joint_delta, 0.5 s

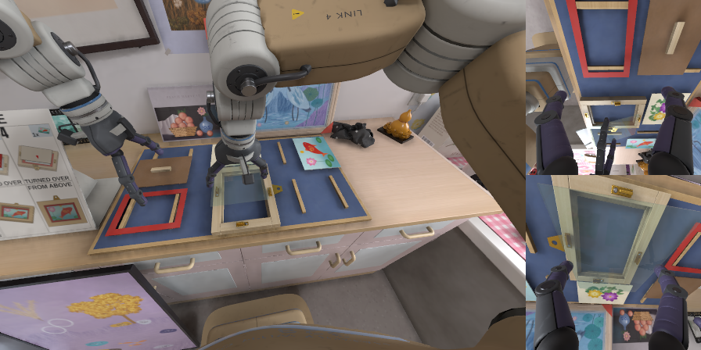R joints 123 -6 -102 85 -72 17 87, 421 1 107, 21 9 -97, -11 99 7, 124, tips 0 -70 146, 0 71 147. L joints 131 25 -115 91 -71 37 -23, 437 197 146, 1 -17 -99, 100 0 1, 126, tips 0 80 143, 0 -79 144. Torso joints 376. Base. Head -10 47. Camera 116 -10 444, 67 -12 -73, -17 -99 0

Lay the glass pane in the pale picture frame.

R501498500498499501500485t500514503i500479505 L500502500501500499500500t500500500i500500500 B503507487
